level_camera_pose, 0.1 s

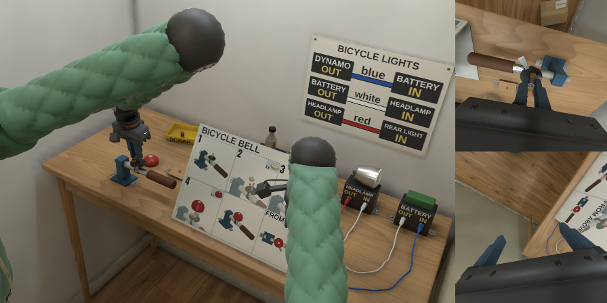R 174 665 682, 0 100 0, -19 0 98, 110. L -257 789 1173, 8 99 12, -85 0 53, 13. Base. Camera 917, 2 55 84, 100 -4 0
R544666420500600500481500598110 L436697543508599512415500553013 B500500500

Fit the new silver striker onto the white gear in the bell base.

L436699543508599512415500553000
